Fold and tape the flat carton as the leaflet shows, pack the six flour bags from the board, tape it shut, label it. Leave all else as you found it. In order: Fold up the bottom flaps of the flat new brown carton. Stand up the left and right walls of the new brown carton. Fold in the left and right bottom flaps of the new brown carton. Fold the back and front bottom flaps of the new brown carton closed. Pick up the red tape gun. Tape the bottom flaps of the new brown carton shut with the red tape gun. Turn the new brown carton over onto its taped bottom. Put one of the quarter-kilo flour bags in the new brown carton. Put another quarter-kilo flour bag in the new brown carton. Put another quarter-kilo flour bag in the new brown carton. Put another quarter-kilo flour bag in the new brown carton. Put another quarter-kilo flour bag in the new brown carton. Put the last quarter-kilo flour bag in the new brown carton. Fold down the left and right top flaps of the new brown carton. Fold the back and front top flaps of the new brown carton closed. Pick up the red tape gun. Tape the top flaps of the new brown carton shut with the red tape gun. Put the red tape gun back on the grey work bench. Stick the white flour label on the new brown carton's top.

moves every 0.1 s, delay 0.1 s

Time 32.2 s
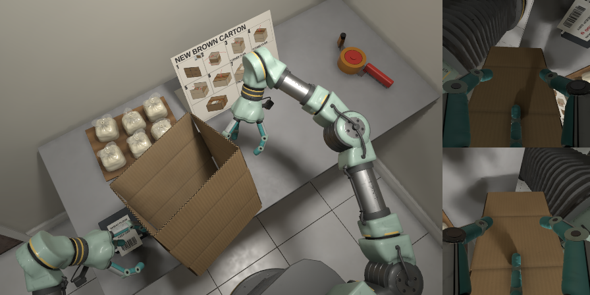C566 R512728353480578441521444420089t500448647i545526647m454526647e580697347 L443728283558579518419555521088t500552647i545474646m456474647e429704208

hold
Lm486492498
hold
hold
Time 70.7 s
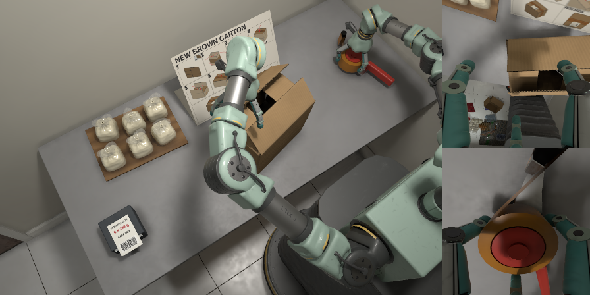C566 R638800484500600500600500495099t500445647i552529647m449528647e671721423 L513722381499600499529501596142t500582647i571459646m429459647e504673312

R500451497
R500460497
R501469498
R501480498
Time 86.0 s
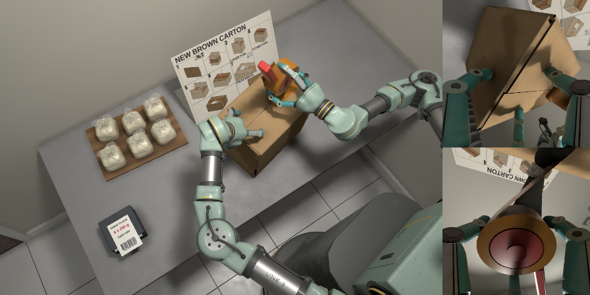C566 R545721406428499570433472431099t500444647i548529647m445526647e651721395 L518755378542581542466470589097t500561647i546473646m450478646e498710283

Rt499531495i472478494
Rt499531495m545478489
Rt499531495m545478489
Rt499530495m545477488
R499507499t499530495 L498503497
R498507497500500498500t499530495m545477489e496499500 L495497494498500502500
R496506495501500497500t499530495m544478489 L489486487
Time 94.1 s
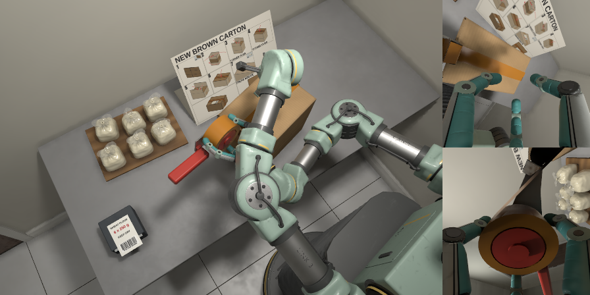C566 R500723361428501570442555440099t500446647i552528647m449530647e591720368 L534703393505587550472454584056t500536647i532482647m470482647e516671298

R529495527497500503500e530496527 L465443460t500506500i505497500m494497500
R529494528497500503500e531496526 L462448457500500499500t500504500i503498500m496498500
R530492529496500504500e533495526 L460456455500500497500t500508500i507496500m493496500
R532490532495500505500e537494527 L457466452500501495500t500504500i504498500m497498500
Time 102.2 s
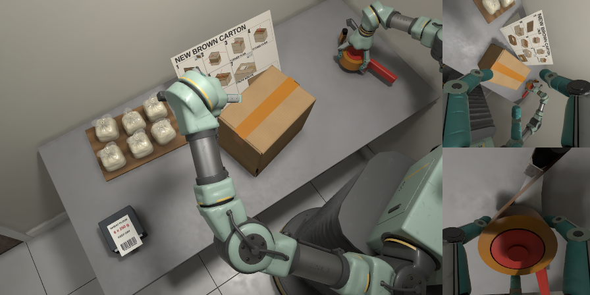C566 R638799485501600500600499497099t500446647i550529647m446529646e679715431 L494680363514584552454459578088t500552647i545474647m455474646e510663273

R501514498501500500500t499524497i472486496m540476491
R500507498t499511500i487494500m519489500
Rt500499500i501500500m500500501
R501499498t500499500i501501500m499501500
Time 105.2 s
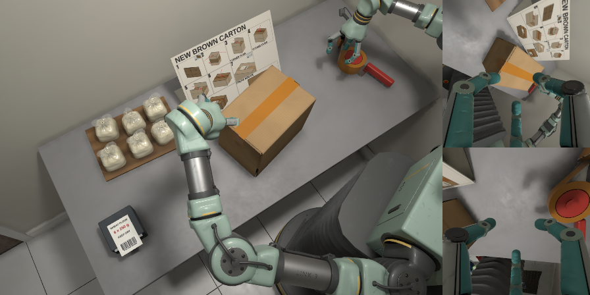C566 R612767465483597483598515486072t500454647i537521647m463521647e680706431 L497707361525584549459464584064t500541646i534480647m466480646e504679269

R448467458487505509500t500502500i499499500m502499500 L505555495498506495500m499499500
R447467457487505509500t500512499i490494498m510495498 L505555495499506495500
R448467457487505509500t500500501i508505502m492505502 L505555495499506496500
R449467457487505509500m493504501 L505554496499506496500
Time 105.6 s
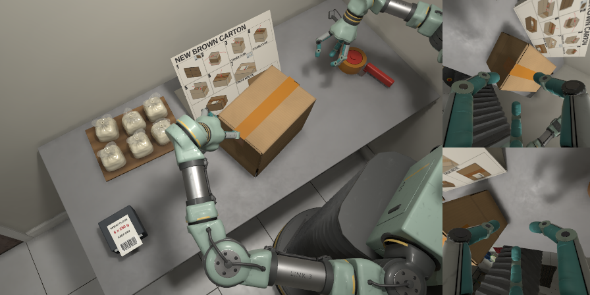C566 R596757452472592471595522478052t500462646i528516645m473516645e674706433 L498724361532583545462468587066t500541646i535480647m465479646e502689268

R453470461488504509500i508505501 L505550496499505496500
R459473465490504508500t500498500 L505543496499504496500
R468479473492503506500 L504533497499503497500
R477485480494502504500 L503524497
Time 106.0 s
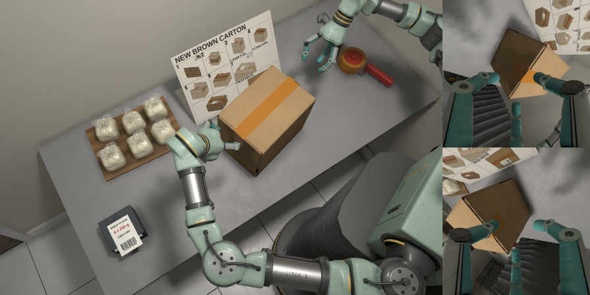C566 R581748440463585462592527471066t500459647i536521647m465520647e668707433 L500740360538582542466470589066t500541646i535480647m465479646e501698268

R486490487 L502514498500502499500
hold
hold
hold
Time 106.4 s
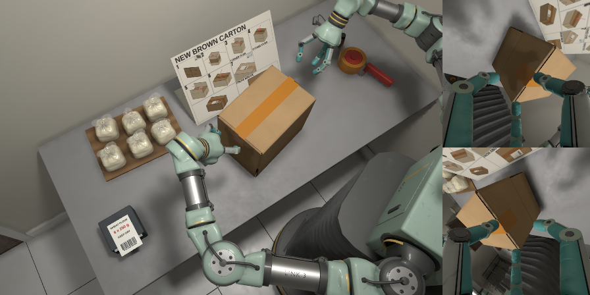C566 R576745437460582459591528469066t500459647i536521647m465521647e665707434 L500745359540582541467471590066t500541646i535480647m465479646e501702269

hold
R500504498499500501500 L502504499501500499500
R499511498498500502500 L503510500502499498500
R497522497497500503500 L505522502503499497500
R495532496496500505500 L506532504505499496500
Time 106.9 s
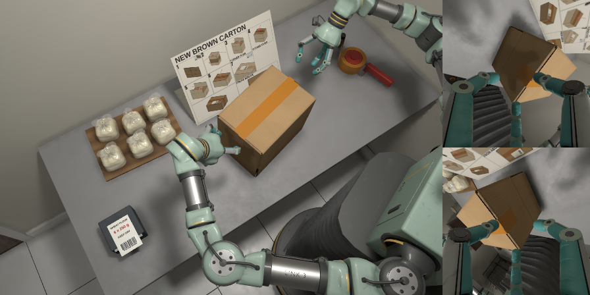C566 R576746436460581458590529469067t500459647i536521647m465521647e664708434 L500746360541581541467471590066t500541646i535480647m465479646e501703269

R493543494494499506500 L509543506506499494500
R492549493493499507500 L510549508508499493500
R491548492493499507500 L512548510507499493500
R490541490494500506500 L513542511507499494500
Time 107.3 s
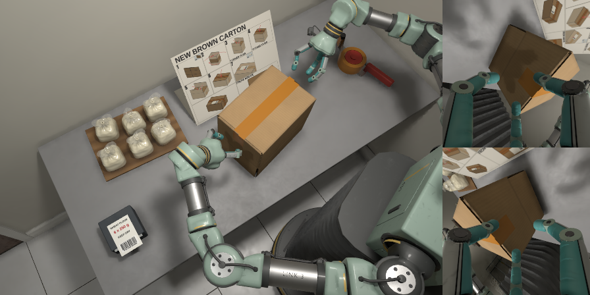C566 R574758435456577454589532468067t500459647i536521647m464521647e664715433 L503758362545577546465468588066t500541646i535480647m465479646e502712268

R489529488496500505500 L513529511
R488518487 L514518511
R489508487499500502500 L513508511502500499500
R490503488 L512503510
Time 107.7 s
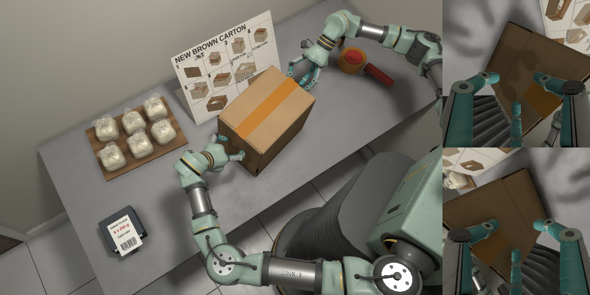C566 R570769432452571449587535466067t500459647i536521647m464521647e663722431 L506769366548571551462465586066t500541646i535480647m465479646e504721270

R492500489 L509500507
R495499492 L507499505
R497499493
Lt500502501m498502501
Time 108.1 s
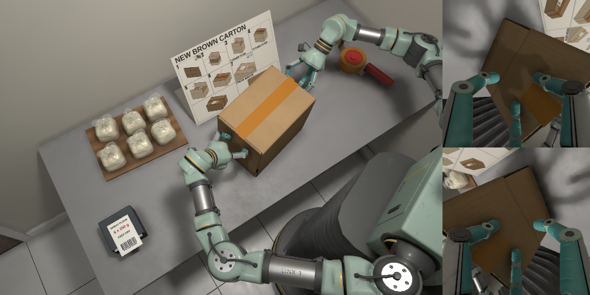C566 R567770430451571450587536465065t500461646i536521647m464521647e661723431 L509770368549571551462464585065t500540646i535480647m466478646e504723271

Rt500497501 Lm497503501
Rt500496501
Lt500504501m496504501
Rt500495501
R498498494t500495502 L505499502m495504501
R498493494t500494502m499500500 L505494502t500505502m495505501
R497486493 L505487502m494505501
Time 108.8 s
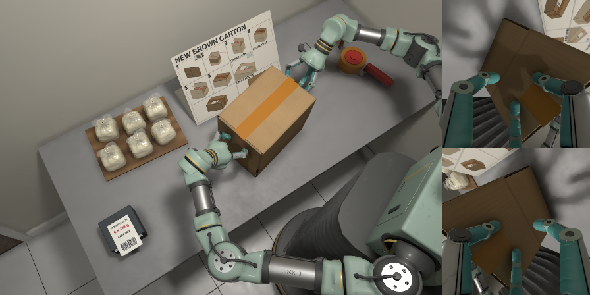C566 R567770430450571450586536465065t500461646i536521647m465521646e662724431 L509770368549571551462464585064t500539646i535480647m466478646e504723271

R497478493498498502500t500493501 L506478502502500498500
R497473492495498505500 L506472503505501495500t500505501
R497473491490498509500t500492501 L506473503510501490500m493505500
R497477491485498514500 L506477504515501486500t500506500
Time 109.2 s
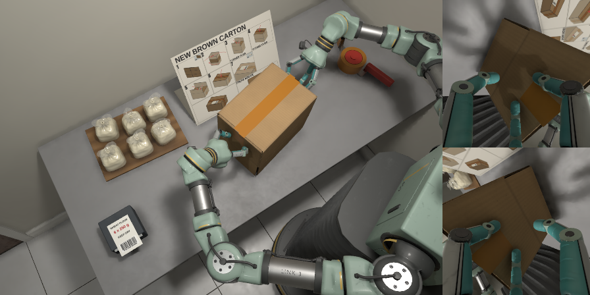C566 R567765430449569449586536464065t500461646i536521647m465521646e663722431 L509765368549569553461464585064t500540647i535480647m467478647e504721270

R496487490480498519500t500491502 L507487505520501481500m492506500
R496496490476498524500 L508496506525502477500
R495503488473498526500 L508502506527502474500t500506501m491506501
R494505488472499526500t500492501 L509505507527501472500m490505501
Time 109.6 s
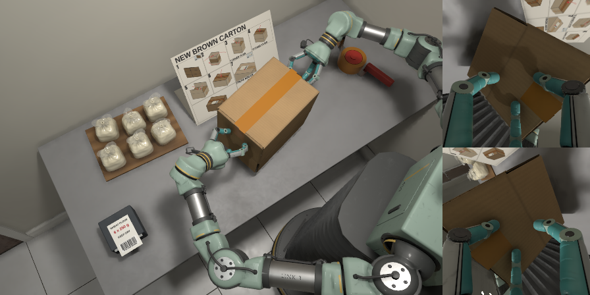C566 R567760430439550439579543456066t500459646i536521646m465521646e665727430 L509760369560550563454457578065t500541646i535480647m467479646e505728268

R494505487471500522500t500493501 L509504508523500472500
R495504488471500515500t500497501i499499500m501500501 L509504508516499472500t500504501
R495502489472501504500t500506500i494496499m506498500 L508502507505499472500m491502502
R496501490472501494500t500513498i487493497m512495498 L507501506494499471500t500501500i499501500m496500502
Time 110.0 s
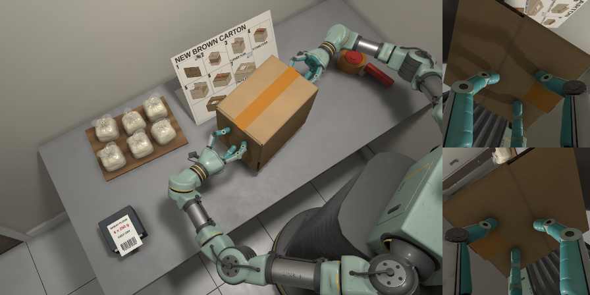C566 R566761428430514430567545441069t500454647i536521647m465519646e662739425 L510761370569514571442454567067t500545647i535480647m465483645e511741272

R497499491473500484500t500518496i483490495m517491495 L506499505484499471500t500494499i495503499m506500500
R498499492472500478500t500512498i491495498m508494498e493498501 L506498504477500471500t500490498i489506497m513502498
R498498493472500474500t500503500i501500501m499499501e495495503 L505496502474500471500t500487498i485509496m517505496
R499498493472499472500t500487504i515508504m485508504 L504495502473501471500t500501500i503499501m496496501
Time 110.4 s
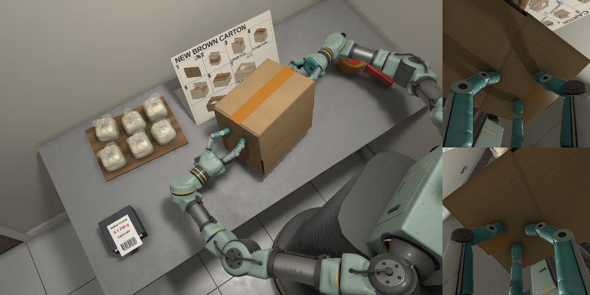C566 R566761427429500430569519430036t500470643i521512643m479512643e660742424 L511762371570501571430481569061t500540646i533480645m468484646e514744276

R498498493472499471500t500484503i514508503 L504496502473501471500i509496503
R499498493472499471500t500485503m487508503 L504496503473501471500t500507501i513493504
R498498493472499471500t500490501m489508502 L505497503473501470500t500505501i509495503m493496501
R498498493471499471500i505503501m489508502 L505497503472500471500t500504501i507495502m493497501
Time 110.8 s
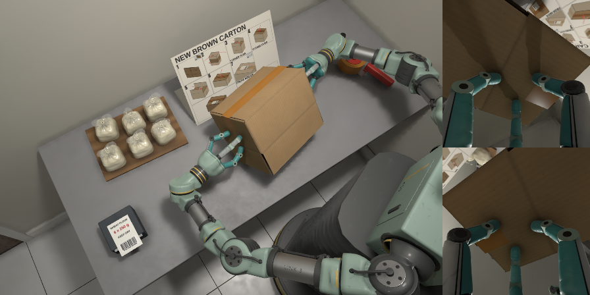C566 R566761427428500430568478430059t500458647i532519646m470516645e661740425 L511761371571501570431522569061t500539646i534481646m469481646e513742277

R498498493471499472500m490508502 L505496503472500471500m493497501
R498497493471500472500t500499500i506503501m491508502 L505496503472500471500t500503501m493497501
R498497493472500472500i507503501m491507502 L505496503472501471500i502498502
R498497493472500471500t500501500 L505497503472501471500m494498502
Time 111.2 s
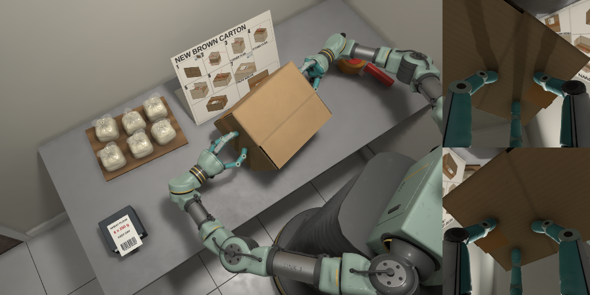C566 R566761427428500430555439443068t500453647i533520646m465520646e662739425 L510761371571501570444561556068t500542646i538478647m466479646e512741278

R498498493471500471500t500502501i507502502 L506497503472501471500i500499502
R498498493471500472500t500503501 L506497504472500471500i500499501
R497498493471500472500t500504500i507501502m494503502 L506497504471500471500t500499500i500500501
R497497493471500472500t500504500m495502502 L505497504471501472500t500498499i499500500m496500501
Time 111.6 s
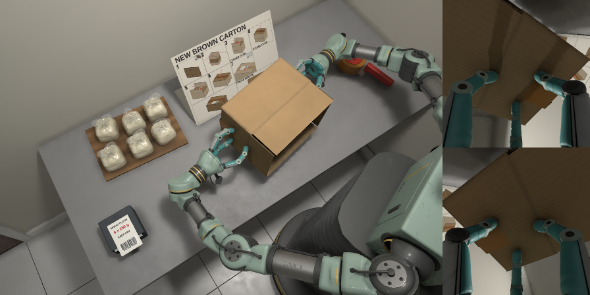C566 R567761427428500431532412466071t500454648i535521646m462523646e663737426 L510761371572500570467588534071t500544647i538477648m463478647e512740279

R497497492471500472500t500505500m496501502 L505497504471501472500i499501500
R497497492471500472500t500504499m497500501 L506497504471501472500
R497497493471499472500m498500501 L506498504471501472500i499500500m498499501
R497497493471499472500m499500501 L506498503471501472500i499500500
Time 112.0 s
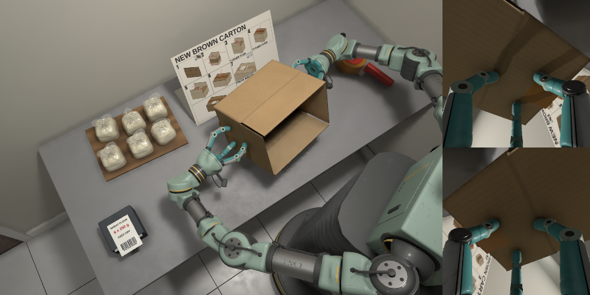C566 R567761426427500432505400496070t500459647i537521647m461523647e663735427 L510761372572500569496600505069t500542646i537479647m462479647e512739280

R497497493471499472500t500499500m499500501 L506497503471501472500m499499501
R497497492471499472500m500500501 L506497503471501472500m500499501
R497497492471499472500m500499501 L506497503471502473500i499500500
R497497492471499472500t500499500i503503501 L506497503470502473500m501498501
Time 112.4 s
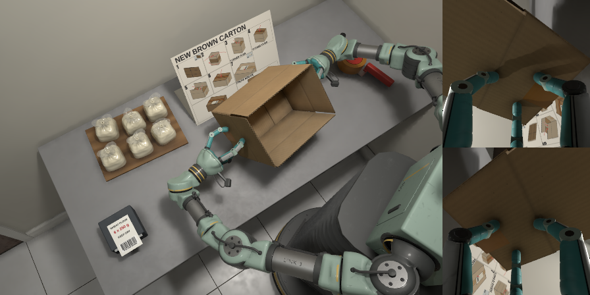C566 R567761426426500432476406526069t500460647i537520647m462522647e664734427 L510761372572499569525594475069t500542646i537479647m461480647e512738281

R498497493472499472500m501499500 L506497503471502474500t500500501m502498501
R498497493474500472500i502503501 L506497502471501476500
R499495494481500472500m502499500 L504495501471500483500i498500501m503498501
R501494495489501472500i501503500 L503494500471500491500
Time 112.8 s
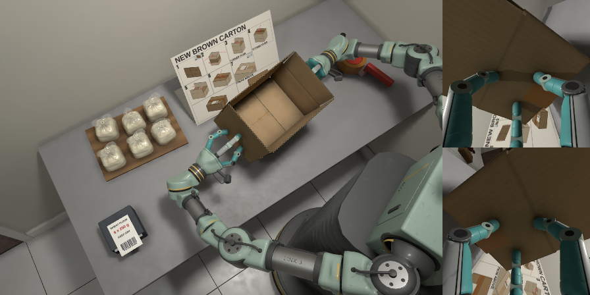C566 R567761426426501433452429552069t500459647i538520647m462522647e664732428 L510761372572500569548571449069t500542647i537479646m462480647e511736281

R503492497501501471500m502498500 L500492498471500503500m503499500
R505491499511502470500i502503501m501499500 L499491496472500513500i503497502m501501499
R506488501520502470500 L497488495472500521500i506495503
R506487502524501471500 L497487494472500526500i508494502
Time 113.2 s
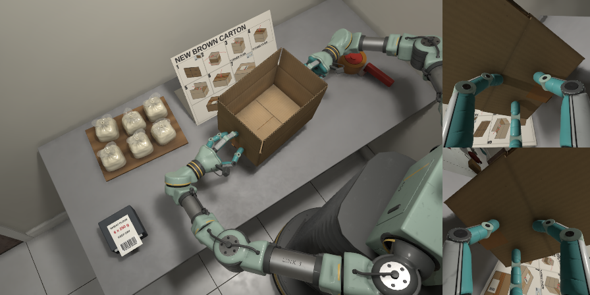C566 R569761426428518433435449557065t500459647i534520645m464520647e668723431 L509761372572518567551551431062t500542647i529483645m465478647e507728278

R506487502525501473500i507504503e502449507 L496487495474500526500i511493503
R505488502523501476500i509505503e497457505 L496488495477500524500i513493503
R504489501518501481500i511506503m501500499e493465504 L498490496482501519500i514492503
R502491500513501486500i512506502 L499492498487501515500i514492502
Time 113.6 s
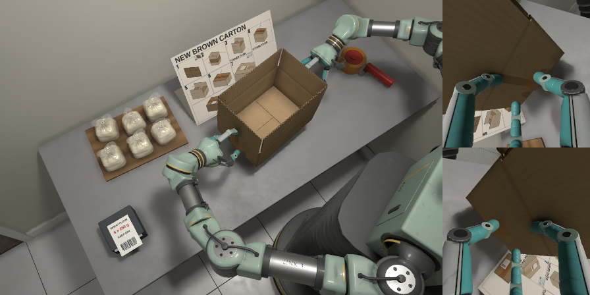C566 R571759428437553443422458546063t500459647i530519646m464520647e671709433 L507759370563553557539542418062t500542647i530482646m465479647e503712275

R501494499508500491500i512507502 L501494499i514492502
Ri513507502 Li514493501
Ri514507502 L503497500498500502500i514493501
Ri514507501 Li514493501
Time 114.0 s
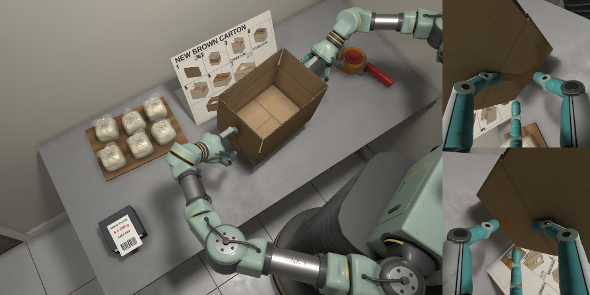C566 R572758429444566450418462543063t500459647i532519647m465520646e670703433 L505757369556566550533538414065t500542647i533480647m465479647e502704276

Ri514508501 Li514493501
Ri515508501
Ri515508501 Li514492501
R498498495i515509501
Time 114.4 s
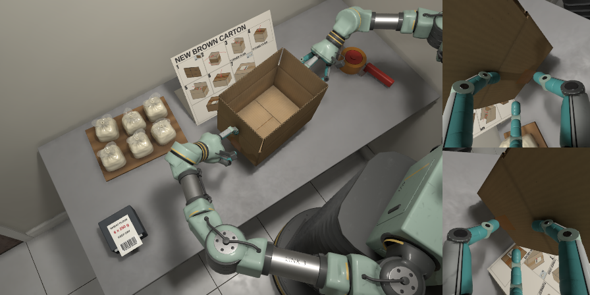C566 R572758429444566450417463542064t500459647i534519647m465520646e670702433 L505757369555567550534537413065t500542647i535481647m465479647e502704276

R498502495i515509501 L504503500
R498509495 L505510500
R498521495i515509500 L505522501i515491501
R498533495 L505533501
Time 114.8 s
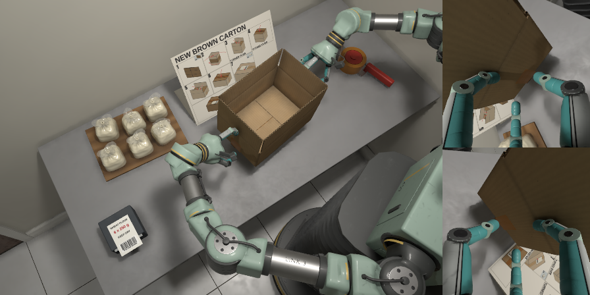C566 R573759429444566450418463542065t500459647i535520647m465520646e670703433 L505759369555567550534537414066t500542647i535480647m465479647e502704276

R498544495i515509501 L505544501i515491500
R498550495501500499500 L505550501
R498549495 L505549501
R498544495i515508501 L505545501i515491501
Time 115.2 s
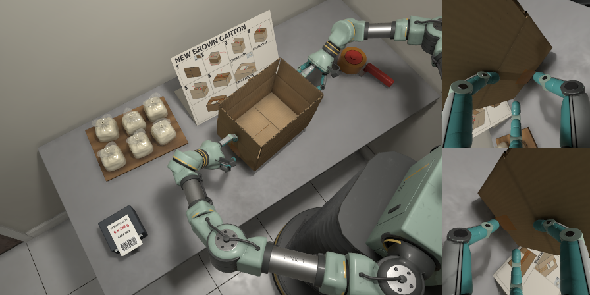C566 R573773429444566450417463542066t500459647i536521646m465520646e668708433 L505772369555567550534537413066t500542647i535480646m465479647e503712278

R498537495 L505537501
R498530495 L505530501
R498522496 L504522500
R499515497 L503515500
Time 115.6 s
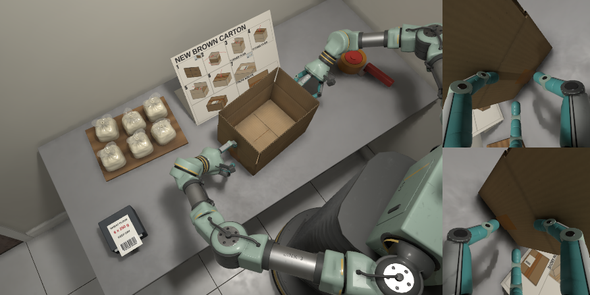C566 R573785430444567451417463543066t500459647i536521646m465520646e665715433 L505784369555566550534537414067t500542647i536479646m465479647e505720281

R500509498i513508502 L502510498
R502507499 L501508498i509495502
R504503502i508505502 L498504495i507497502
R508497505i506503502 L494498492498501502500i505498502
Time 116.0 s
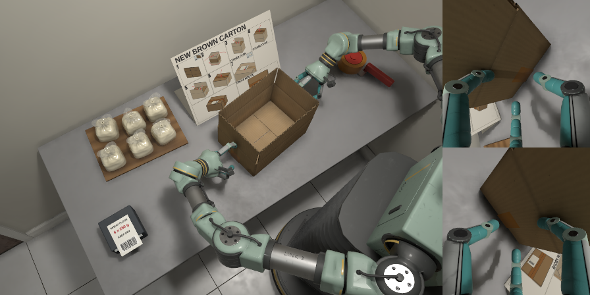C566 R574787430444566450418462543071t500459647i542524647m465520646e664717432 L504787368556566551534538414072t500542647i543475647m465479647e506722282

R512485508502500497500i503502501 L490486488497501503500i502500502
R514471511504500496500i500500501 L487472485497500504500i499502501
R515454511505500495500i492496499 L487454484496500505500i492505499
R513442509506500494500i490495498 L489442486495500506500i491505499
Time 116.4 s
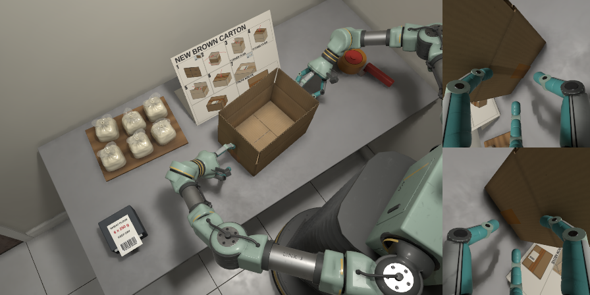C566 R577783433446569451417464542074t500459647i546526649m465520646e667715433 L501783365554568549532536413074t500542647i545474648m465479647e505720280

R511438507506500494500i492495498 L491437489494500506500i492504499
R508441506505500494500 L493441491494500506500
R506452504504500495500 L495452494i498501499
R504464502503500496500 L497465495497500503500
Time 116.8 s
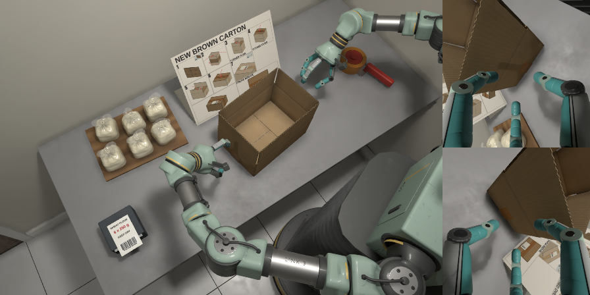C566 R580766436450574456415466540067t500459647i537521647m465520646e672704433 L498765362550574545530533411067t500542647i537479647m465479647e502706275

R503478500i499500500 L499478496498500502500
R501488499
R501494499
hold
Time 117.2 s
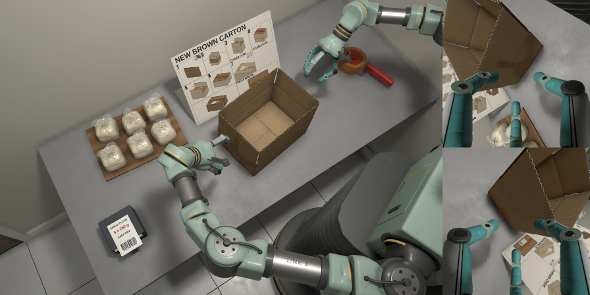C566 R581759437452577457414468539066t500459647i536521647m465520646e673700433 L497759361548577543530532410067t500542647i536479647m465479647e502699274

hold
hold
L499499493499499500500t500504500i503498500m496498500
L496499486498498501500
L491499474495496501500t500511500i510494500m489495500
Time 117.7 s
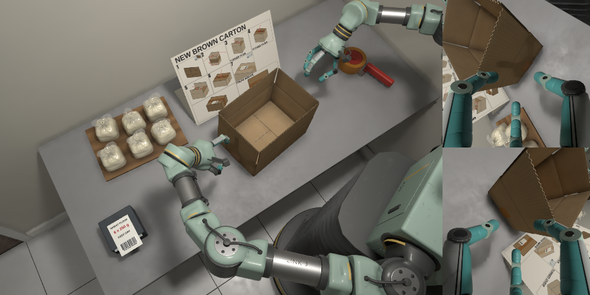C566 R581759437452577457414468539066t500459647i536521647m465520646e673699433 L497759361548577543530532410070t500544647i537479647m463478647e502699274

L486499463493494502500t500518500i516491500m484491500e497489480
L481498450490492502500i514492500m486492500e498485470
L478498441488491503500e498483467
L476499434487489503500e499483463
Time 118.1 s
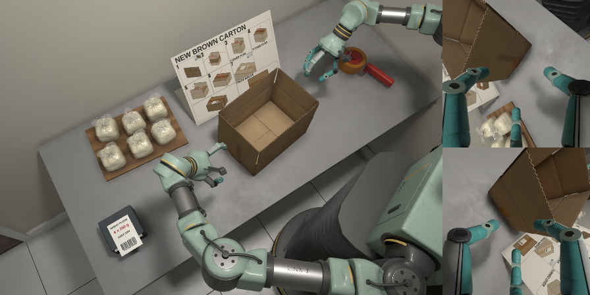C566 R581759437452577457414468539066t500459647i536521647m465520646e673699433 L492759350543581540535525410105t500561647i552470647m448470647e501696267

L474499431487488504500
L474499431487488504500
L474499431487488504500
L474499431487488504500
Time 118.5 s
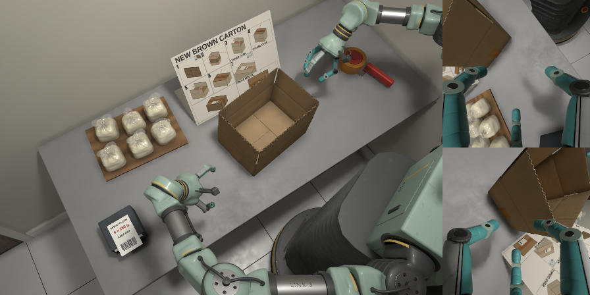C566 R581759437452577457414468539066t500459647i536521647m465520646e673700433 L483759329535587533545515412108t500562647i554469647m446469647e501690254

L474499431487487505500m499500500
L474499431487487505500
L474498431487487506500
L474499431488487506500
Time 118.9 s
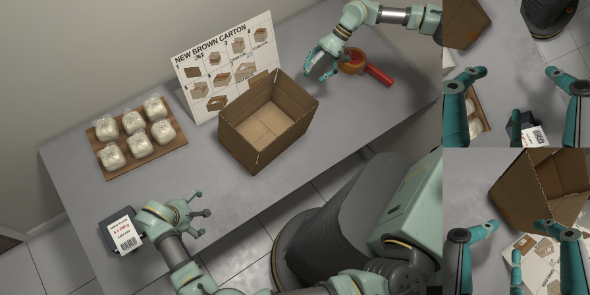C566 R581758437452577457414468539066t500459647i536521647m465520646e673700433 L474759308527593525557506418108t500562647i554469647m446469647e503687241

L474499431488487506500e508500470
L474499431489486506500e508507469
L474499431489486507500e509509469
L474499431490486507500
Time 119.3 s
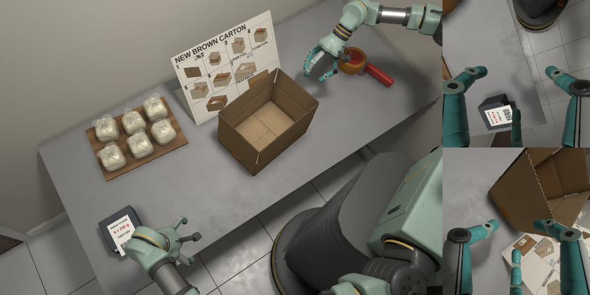C566 R581758437452577457414468539066t500459647i536521647m465520646e673700433 L466759287517597517568501426108t500562647i554469647m446469647e505686230

L474500431490486507500e510507474
L474499432490486508500e509507477
L474499432490486508500
L474499432490486508500
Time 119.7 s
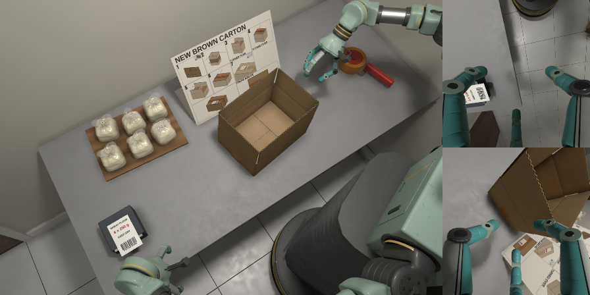C566 R581759437452577457414468539066t500459647i536521647m465520646e673700433 L457760266508599509578499437108t500562647i554469647m446469647e509688221

L474499432491486509500e507509483
L475499432491486509500
L475499433492486509500
L477499437493487509500
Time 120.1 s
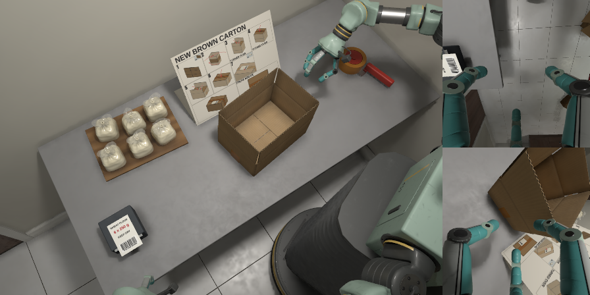C566 R581758437452577457414468539066t500459647i536521647m465520646e673700433 L448760245498600500586502449108t500562647i554469647m446469647e512691214

L480499445494488508500
L485499457495491506500
L490499470496493505500
L495499482
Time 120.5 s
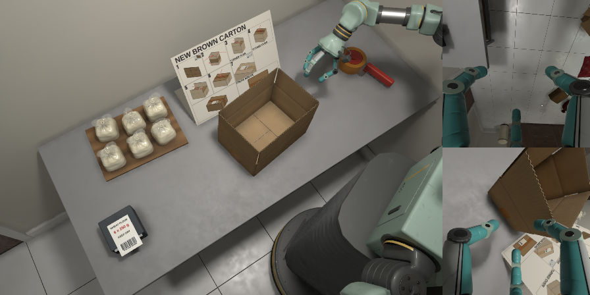C566 R581758437452577457414468539066t500459647i536521647m465520646e673700433 L441760228491599494592506460108t500562647i554469647m446469647e513693211

L498498491
hold
hold
hold
hold
